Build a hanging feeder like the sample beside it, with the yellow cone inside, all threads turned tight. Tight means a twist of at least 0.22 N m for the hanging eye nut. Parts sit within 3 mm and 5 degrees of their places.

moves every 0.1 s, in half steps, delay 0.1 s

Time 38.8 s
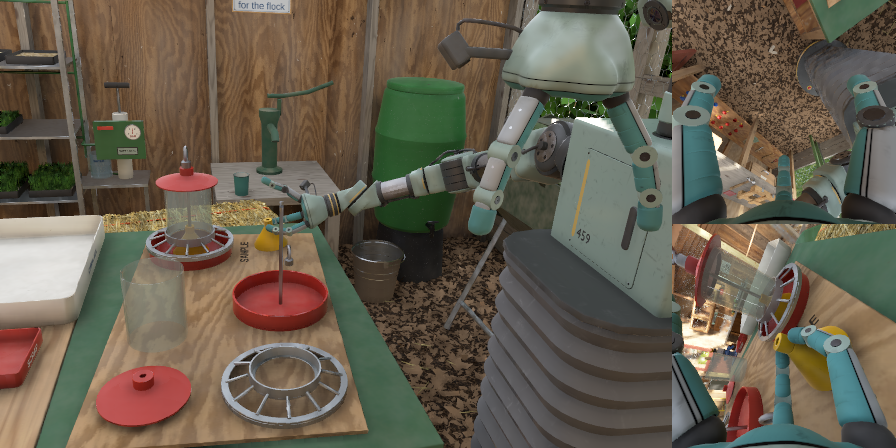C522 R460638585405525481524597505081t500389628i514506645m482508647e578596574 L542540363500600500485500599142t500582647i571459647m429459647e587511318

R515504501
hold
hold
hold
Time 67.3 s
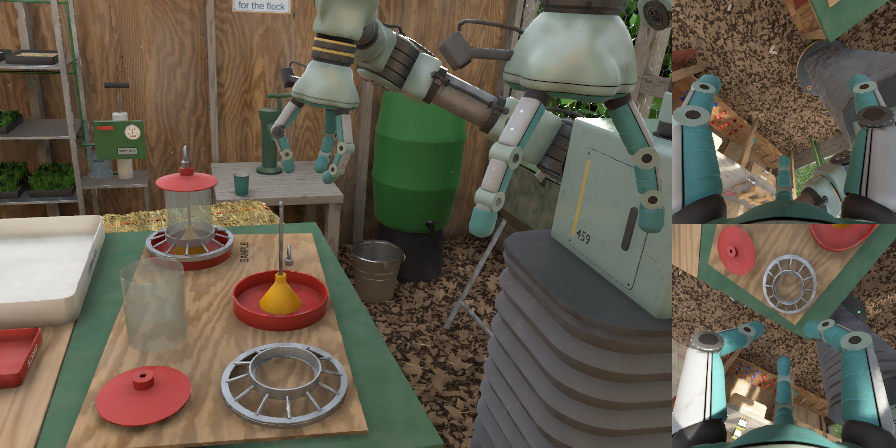C522 R491560447486599493597515521052t500466646i529517647m471517647e523527513 L542540363500600500485500599142t500582647i571459647m429459647e588511318

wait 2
R503496503
hold
R504496505
hold
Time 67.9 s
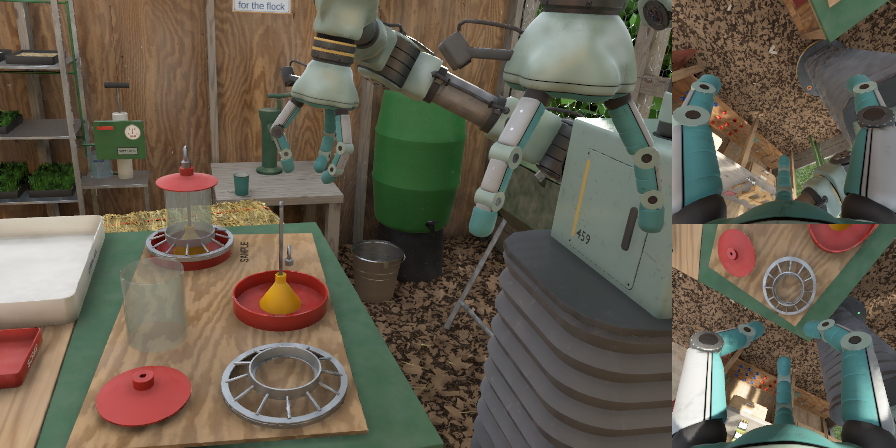C522 R490560447486599494597515521052t500466646i529517647m471517647e523527512 L542540363500600500485500599142t500582647i571459647m429459647e588511318

hold
hold
R503498503500498500500t500499500i501501500m499501500
R503506503501488502500t500491500i508505500m491505500
R501516504503474503500t500483500i515509500m484509500
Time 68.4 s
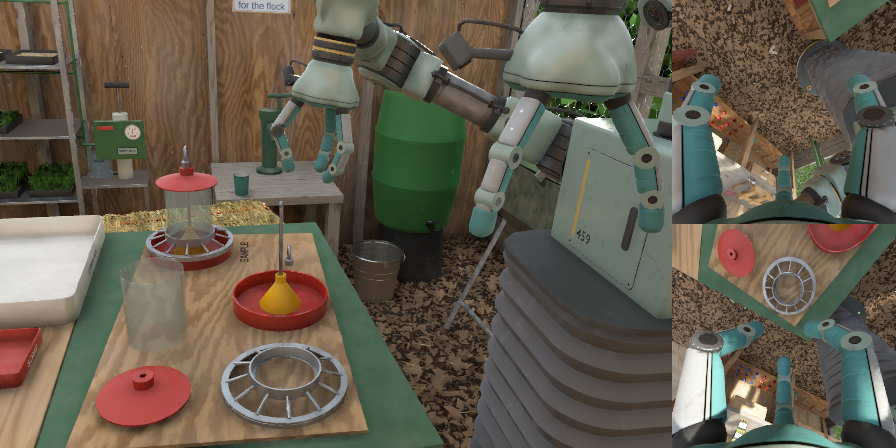C522 R491560448486599494596515522056t500463646i531518647m469518647e523527513 L542540363500600500485500599142t500582647i571459647m429459647e588511318

R501534504508448504500t500477500i521512500m479512500
R501552504510424505500t500475500i523513500m477513500
R503566503513404506500t500473500i524514499m476514499
R503574503515392507500t500477500i520512499m479512499e488542515
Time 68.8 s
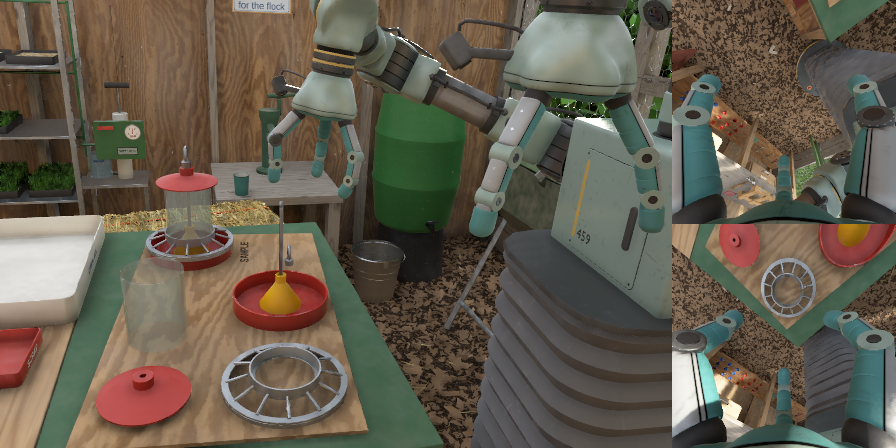C522 R490566448486599494584516552117t500433647i557533647m443533648e522530515 L542540363500600500485500599142t500582647i571459647m429459647e588511318

R503578503515386507500t500486500i514508499
R503578503517384507500t500494500
R503580501517384507500t500498500
R503578501515382507500
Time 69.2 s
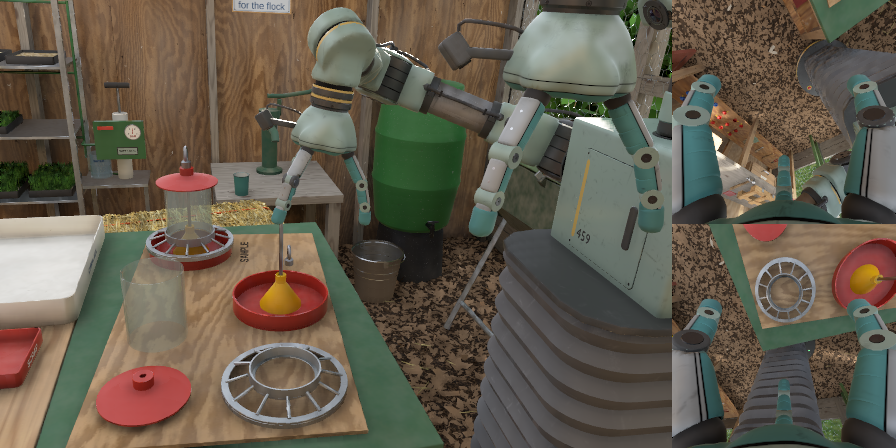C522 R490579448486599494539511591142t500418647i571541646m429541647e521535517 L542540363500600500485500599142t500582647i571459647m429459647e588511318

R503578503515382507500
R503578503515382507500
R503580503515384507500
R503580501515384507500
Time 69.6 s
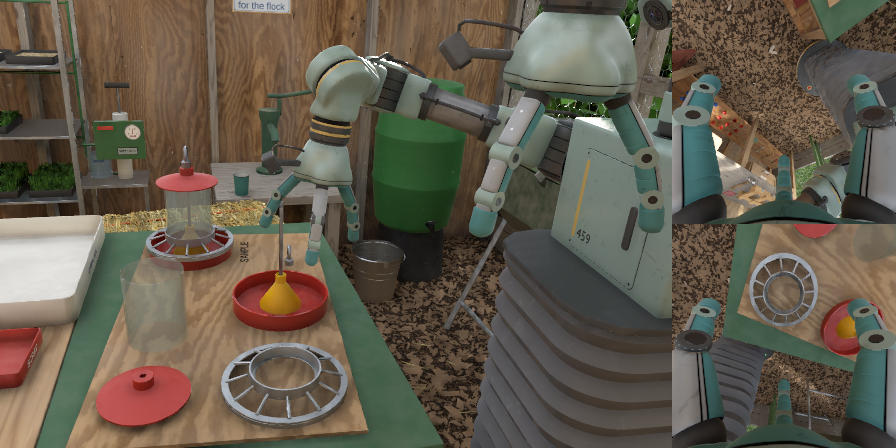C522 R491591448486599494479503598142t500418647i571541646m429541647e520540519 L542540363500600500485500599142t500582647i571459647m429459647e588511318

R503578501515384507500
R503578501517382507500
R501578504518382509500e493534498
R503578503518382509500
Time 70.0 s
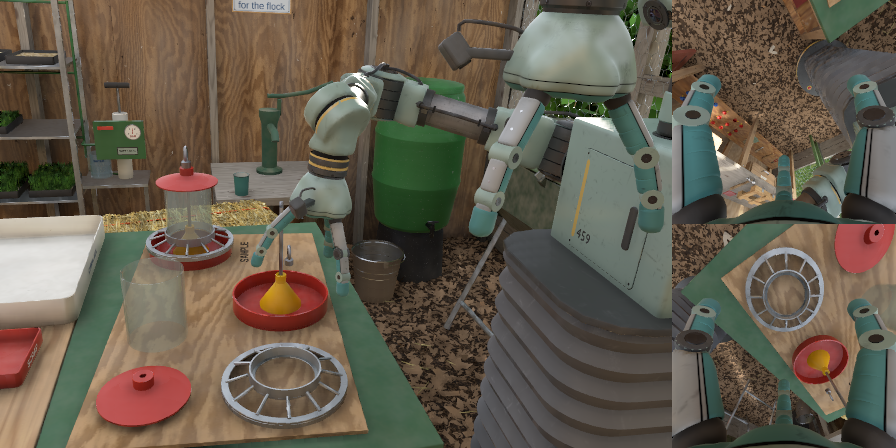C522 R490603448486599494427494568142t500418647i571541646m429541647e519544519 L542540363500600500485500599142t500582647i571459647m429459647e588511318

R503580503515382507500
R501580502515384507500
R501584502515384507500
R503588501515386507500
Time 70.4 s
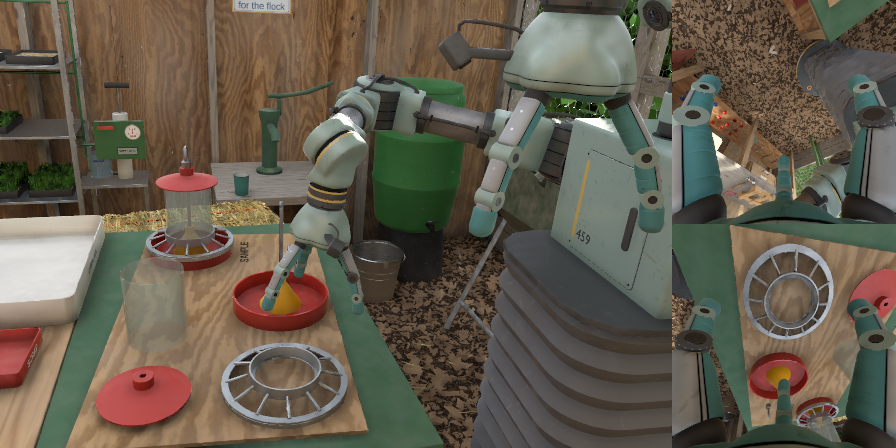C522 R490616448486599494402487513142t500418647i571541646m429541647e518549519 L542540363500600500485500599142t500582647i571459647m429459647e588511318

R503596501513400508500
R505600502511418507500
R503588503508446504500
R503568503
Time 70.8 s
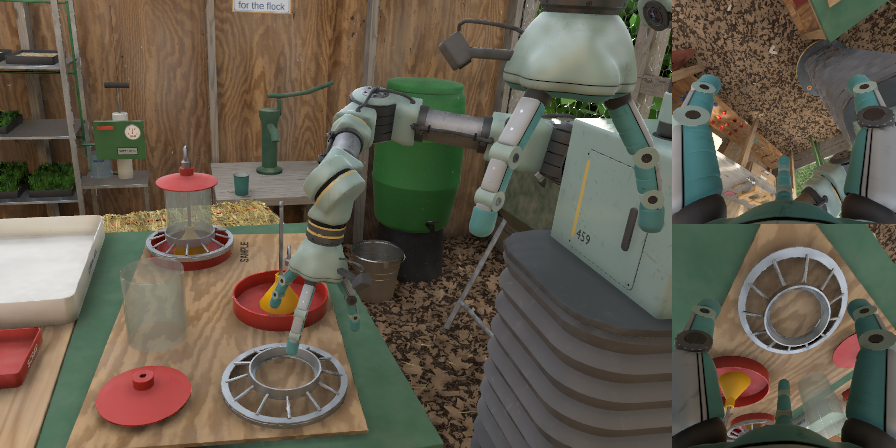C522 R491631448486599494407485466142t500418647i571541646m429541647e517555518 L542540363500600500485500599142t500582647i571459647m429459647e588511318

R503540501
hold
hold
hold
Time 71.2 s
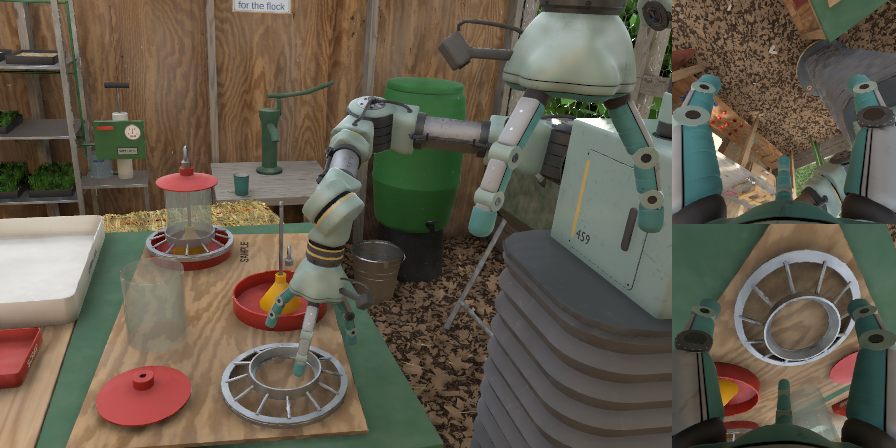C522 R491636448486599494409485460142t500418647i571541646m429541647e517558517 L542540363500600500485500599142t500582647i571459647m429459647e588511318

hold
hold
hold
R501498502
R500498500
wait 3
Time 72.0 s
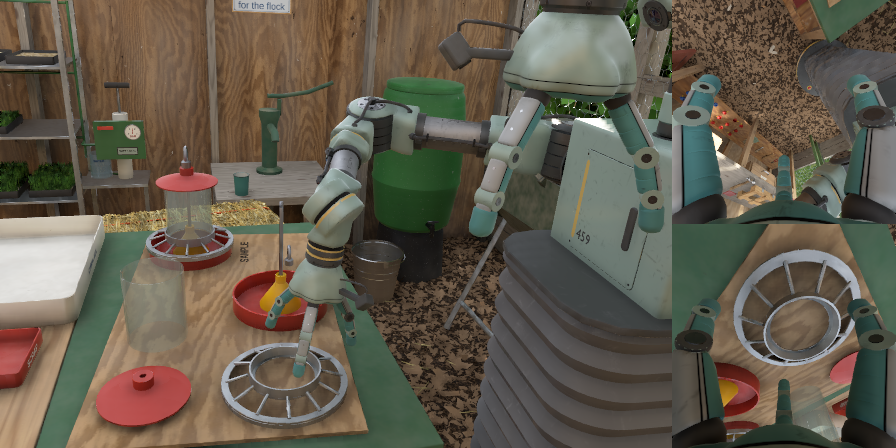C522 R490636448486599494409485461142t500418647i571541646m429541647e517558517 L542540363500600500485500599142t500582647i571459647m429459647e588511318

R503508501
R503518501
R503532501
R503544501
R503548501
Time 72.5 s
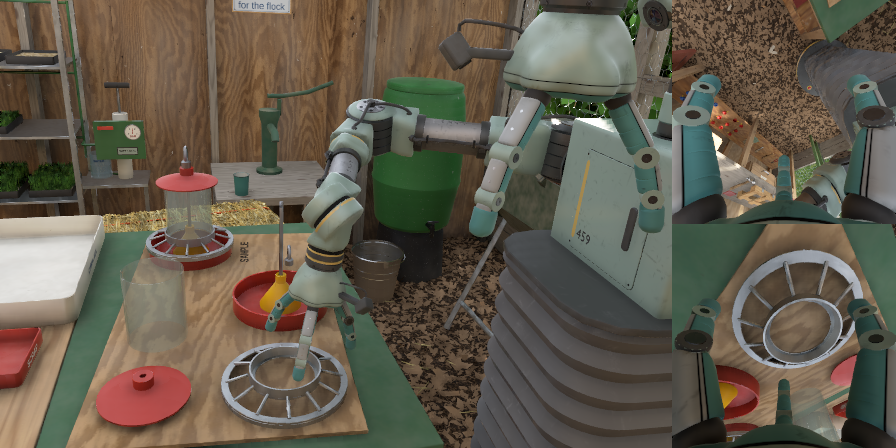C522 R490639448486599494409485461142t500418647i571541646m429541647e517560516 L542540363500600500485500599142t500582647i571459647m429459647e588511318

R503546501
R503536501
R501524502
R503514501
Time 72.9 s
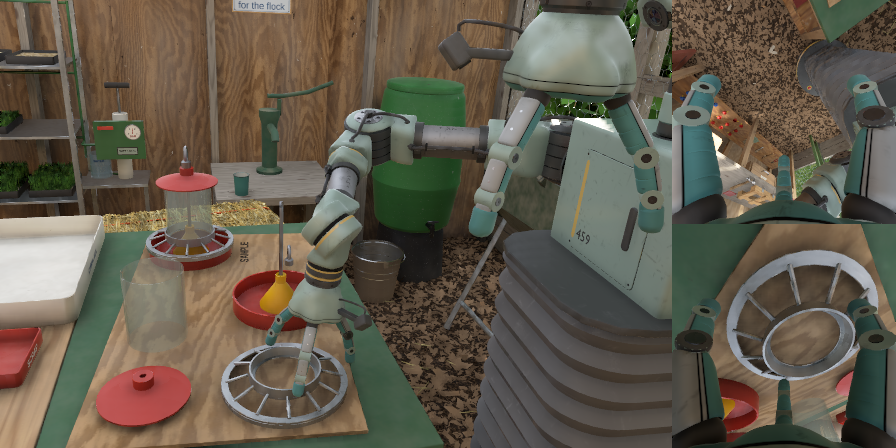C522 R490646448486599494409485461142t500418647i571541646m429541647e516564515 L542540363500600500485500599142t500582647i571459647m429459647e588511318

hold
hold
hold
hold
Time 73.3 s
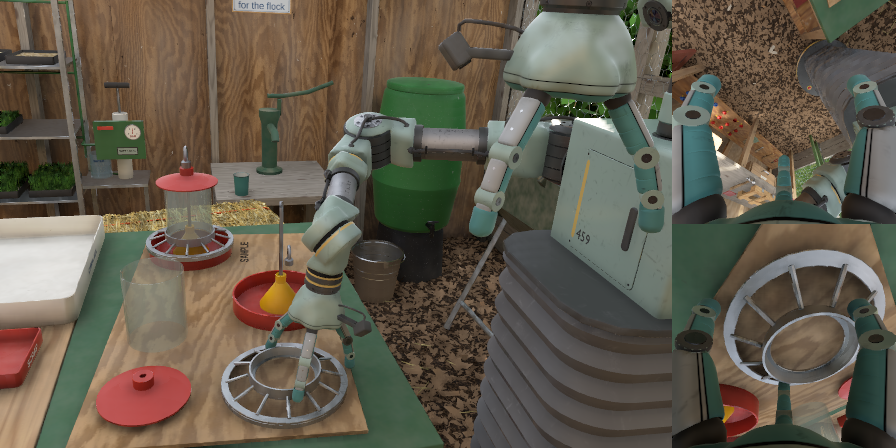C522 R490648448486599494409485461142t500418647i568539647m431540647e516565515 L542540363500600500485500599142t500582647i571459647m429459647e588511318

Ri498499500m502499500
hold
Ri497498500
Ri497498500m503498500
Ri496498500m503498500
Ri495497500m504498500
Ri495497500m504498500
Ri494497501m504498500
Ri492497501m505498500
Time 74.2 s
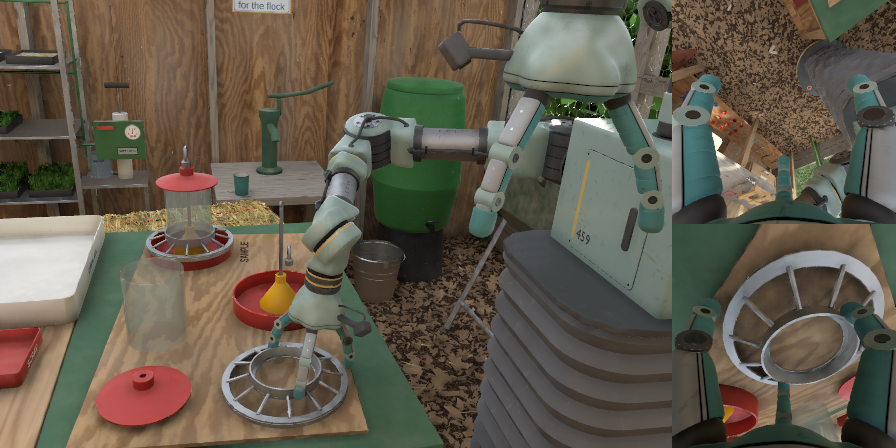C522 R490648448486599494409485461139t500418647i565536646m434537646e516565515 L542540363500600500485500599142t500582647i571459647m429459647e588511318

Ri490497501m507498500
Ri488497502m509498501
Ri486496502m513498502
Ri483496502m518497503
hold
R503494501
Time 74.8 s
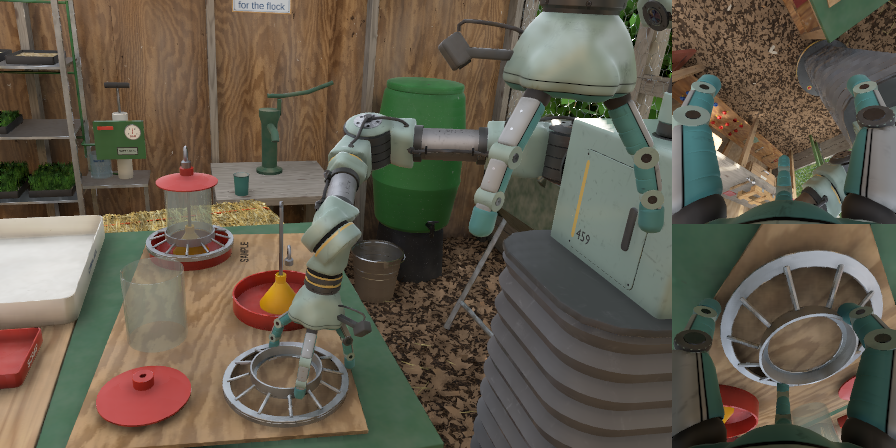C522 R490648448486599494409485461137t500418647i563535646m435536645e516565515 L542540363500600500485500599142t500582647i571459647m429459647e588511318

R503480501i496500501m508498502
R501460504i493500501m513497502
R499422511499506503500i489500502m518497503
R498388520498514501500i484499502m521497503
R495362535500526500500i479498503m522498503
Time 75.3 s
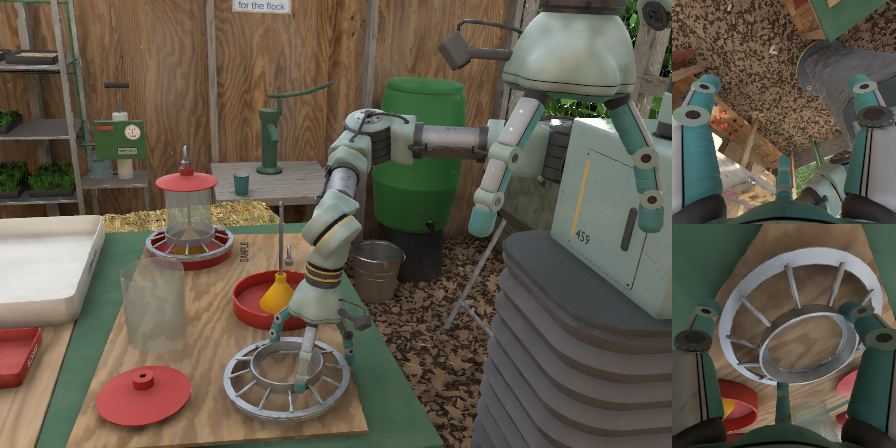C522 R490642448486599494409485462137t500418647i565535645m437535646e517560517 L542540363500600500485500599142t500582647i571459647m429459647e588511318

R494350551499536498500i477500503m523499502e519418542
R493346560501544497500
R491344567499550498500
R491346567501552497500
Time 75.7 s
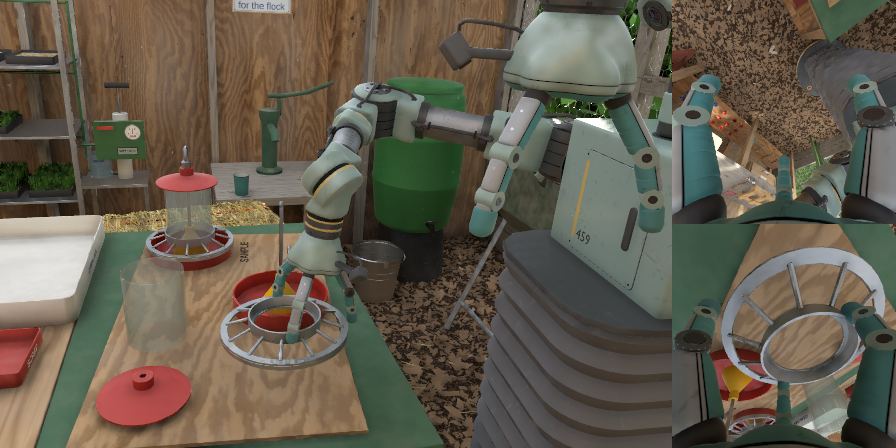C522 R489620455486599497403485479137t500418647i565538645m437536646e520547524 L542540363500600500485500599142t500582647i571459647m429459647e588511318

R490346569500552500500
R490348569502552499500
R489350573501554502500
R488362589501556502500
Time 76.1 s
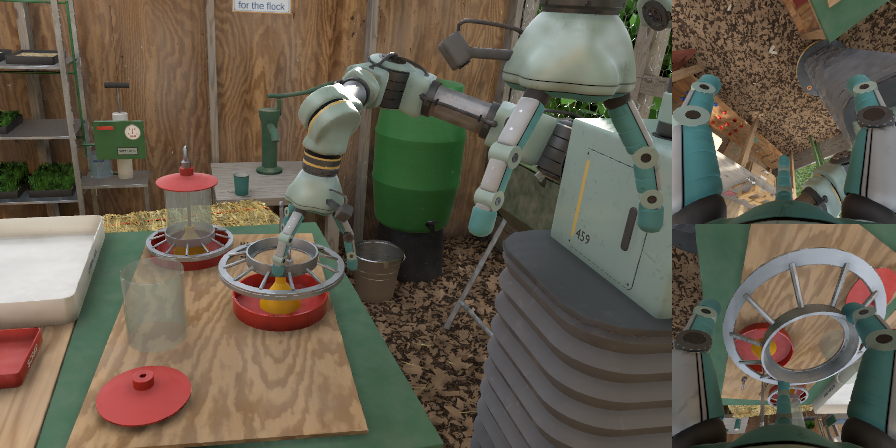C522 R487597466486599501401486506138t500418647i565538645m437536646e526533530 L542540363500600500485500599142t500582647i571459647m429459647e588511318

R485382605501560502500
R480422627501562502500
R477462641501560502500
R477498641501554504500
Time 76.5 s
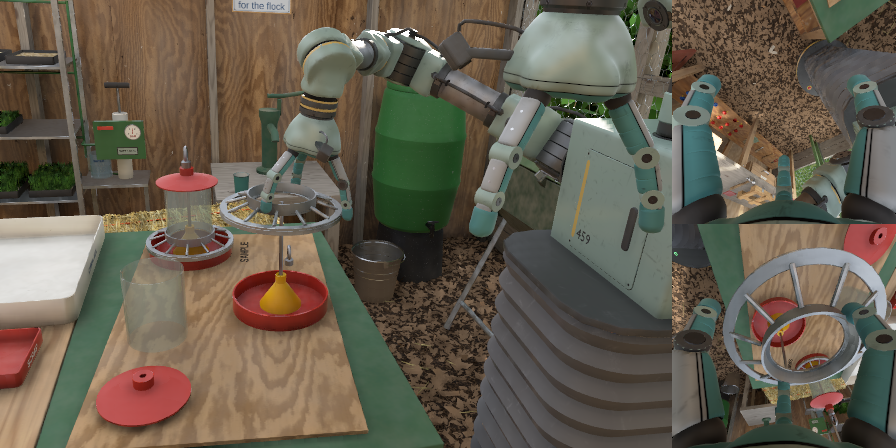C522 R485581481486599505408485536138t500418647i565538645m437536646e534526538 L542540363500600500485500599142t500582647i571459647m429459647e588511318

R479518630503546503500
R486526596503532503500
R492526564503520501500
R498518532501510502500
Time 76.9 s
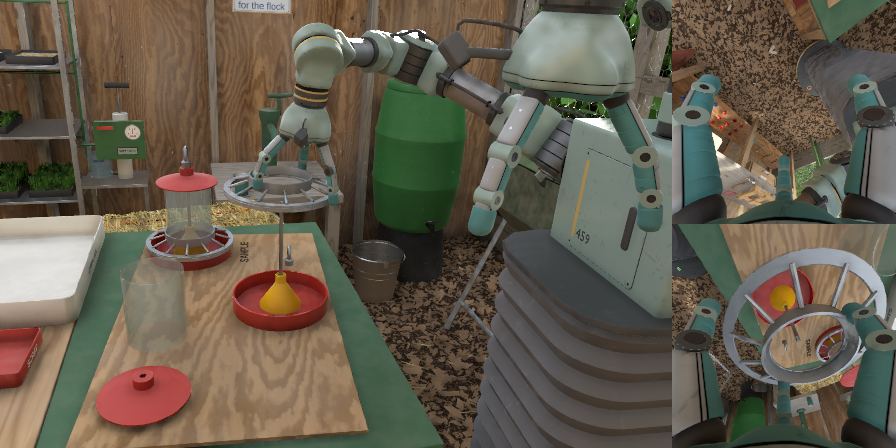C522 R481583501487599509419484556138t500418647i565538645m437536646e538529547 L542540363500600500485500599142t500582647i571459647m429459647e588511318

hold
R503500503501502502500
R502496499
hold
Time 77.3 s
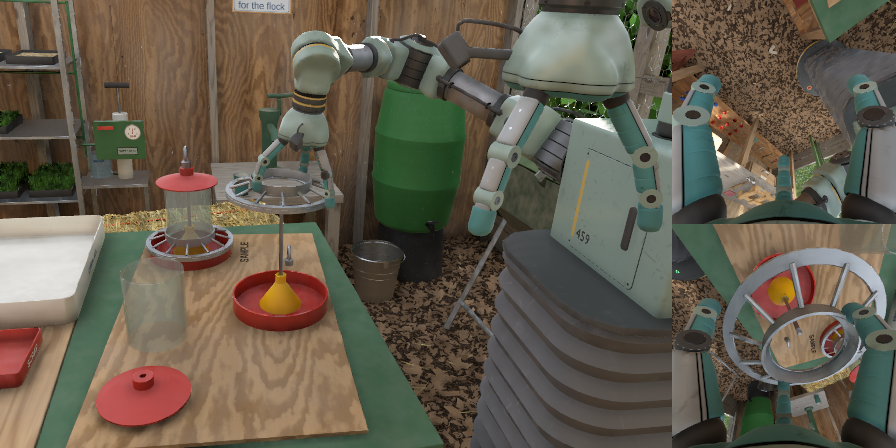C522 R481586503487599509421484559138t500418647i565538645m437536646e539531548 L542540363500600500485500599142t500582647i571459647m429459647e588511318

hold
hold
hold
R504496499
R505496496
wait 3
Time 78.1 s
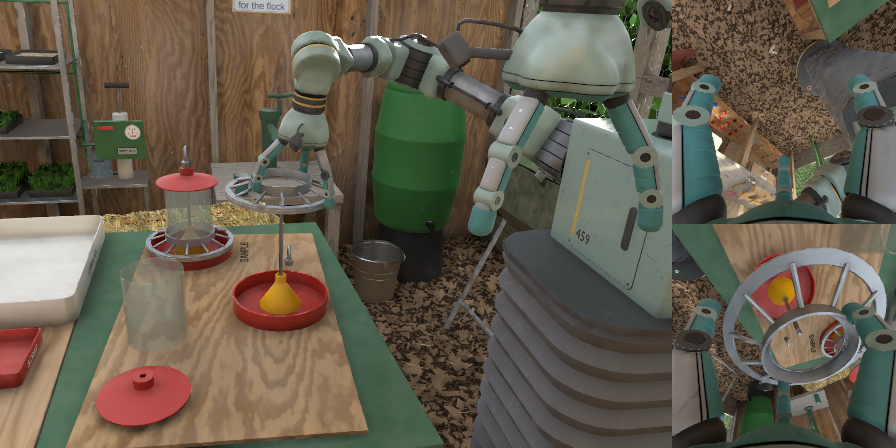C522 R481586503487599509421484559138t500418647i565538645m437536646e539531548 L542540363500600500485500599142t500582647i571459647m429459647e588511318

hold
R503508501499500498500
R505524502501500496500
R505554502
R505582502499500496500
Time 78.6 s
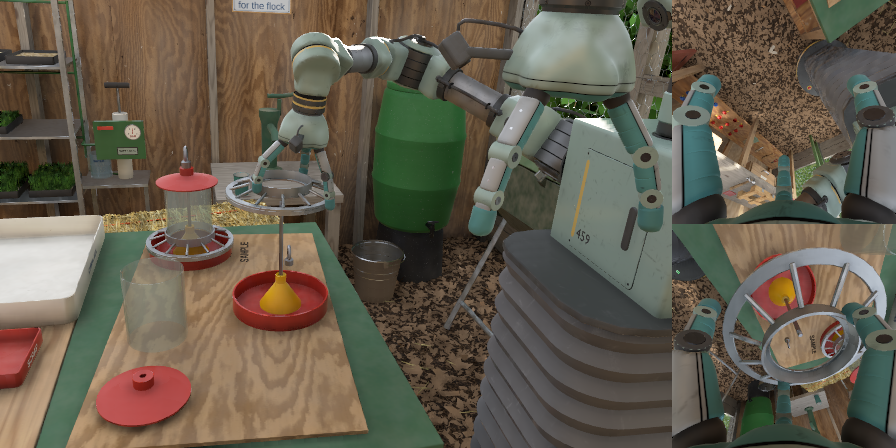C522 R481588503488599509420485559138t500418647i565538645m437536646e538532548 L542540363500600500485500599142t500582647i571459647m429459647e588511318

R504606501
R503618501
R503622501500500500500
R504624501
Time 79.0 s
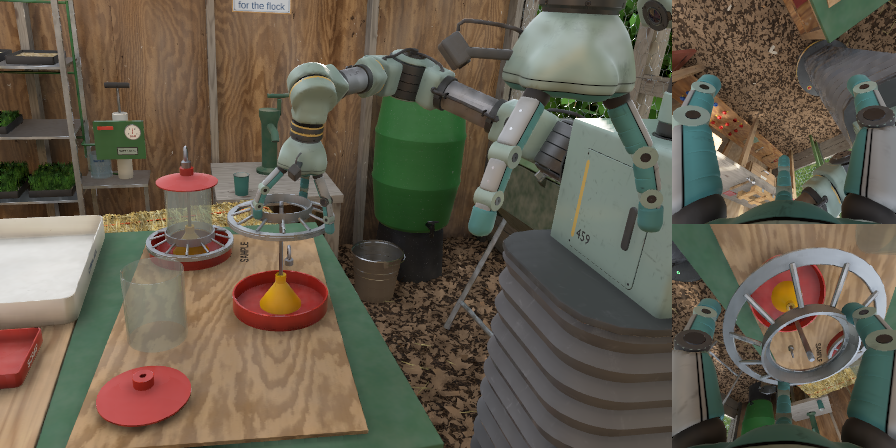C522 R481604503490599509420487559138t500418647i565538645m437536646e536541550 L542540363500600500485500599142t500582647i571459647m429459647e588511318

R504626499
R504624499
R504616499
R504604501
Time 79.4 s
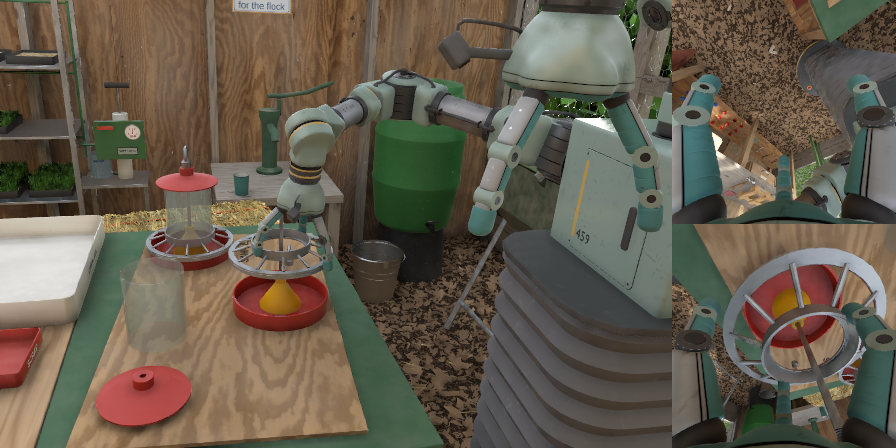C522 R481623503490599509420487559138t500418647i565538645m437536646e533552549 L542540363500600500485500599142t500582647i571459647m429459647e588511318

R504580501
R503556501
R502530499
hold
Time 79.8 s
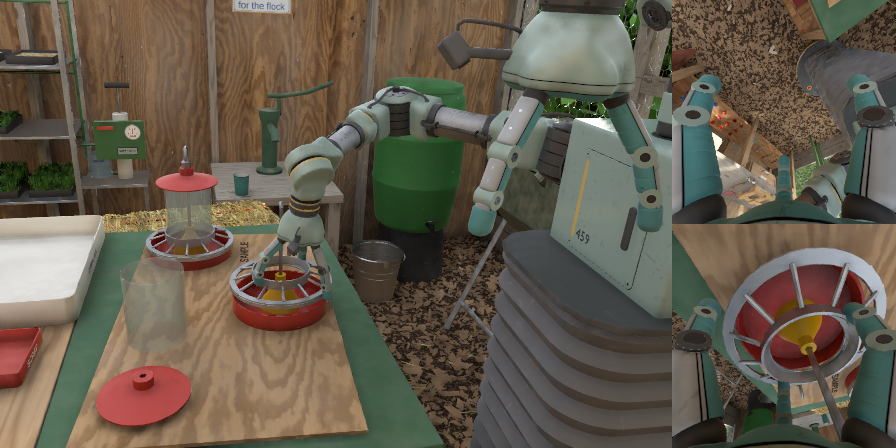C522 R482636503490599509420487559138t500418647i565538645m437536646e533558549 L542540363500600500485500599142t500582647i571459647m429459647e588511318

hold
hold
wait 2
R502500499
R502504499
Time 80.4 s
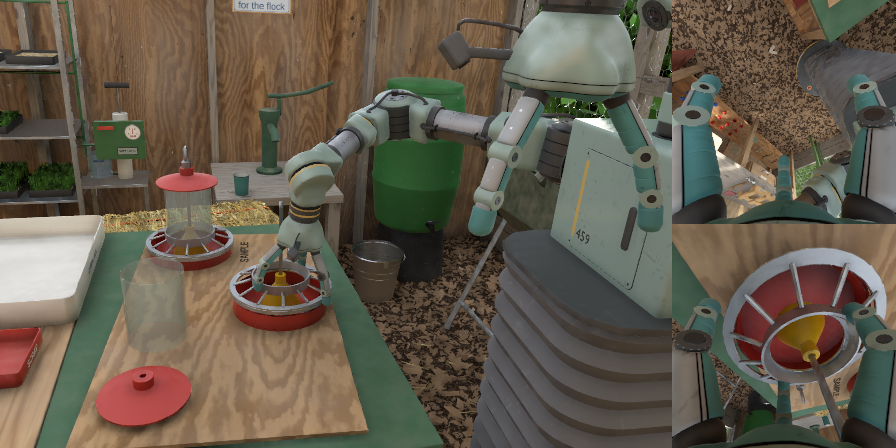C522 R482637503490599509420487559138t500418647i565538645m437536646e532558549 L542540363500600500485500599142t500582647i571459647m429459647e588511318

R502508499
R502508499
R502510499
R502510499
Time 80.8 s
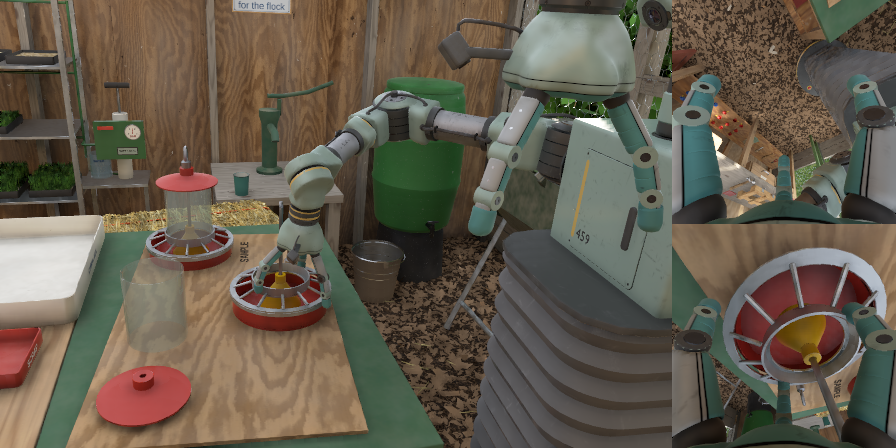C522 R481639503490599509420487559138t500418647i565538645m437536646e532559549 L542540363500600500485500599142t500582647i571459647m429459647e588511318

R502510499
R502508499
R503506501
hold
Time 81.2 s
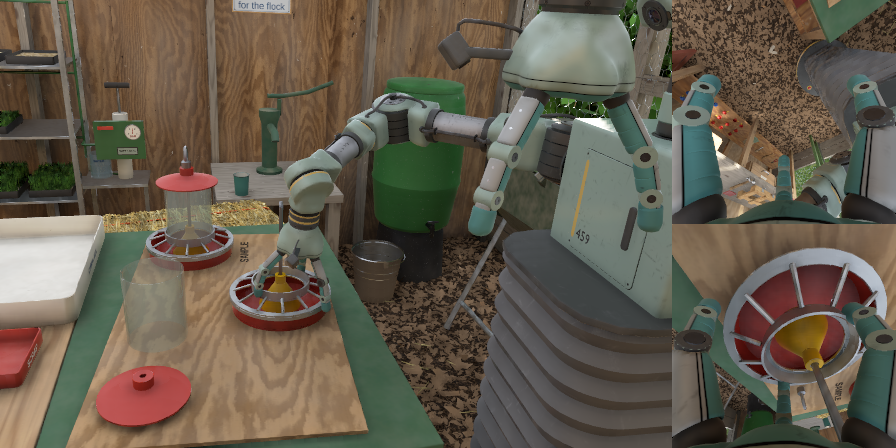C522 R481641503490599509420487559138t500418647i565538645m437536646e532560548 L542540363500600500485500599142t500582647i571459647m429459647e588511318

hold
hold
Ri497498501m502499500
R502496499i500499500m500499500
R502482499i501501500m499501500
